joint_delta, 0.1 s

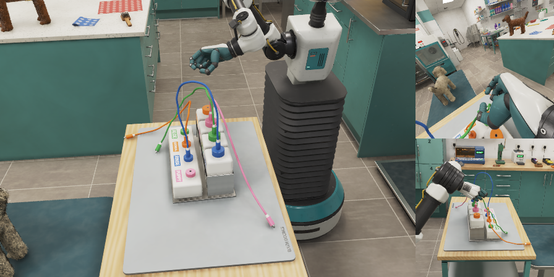R joints 5 144 96 -100 92 -12, 434 -552 1141, 50 -64 -58, -78 -63 3, 10, tips 17 29 106, 17 65 108, 6 43 74, -10 40 66, -21 39 59. Torso joints 186. Base. Camera 1706 -644 1741, -82 8 -57, 12 99 -3

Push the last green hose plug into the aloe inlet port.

R499502500502499501501t500500500i500500500m500500500r500500500l500500500 B474472518
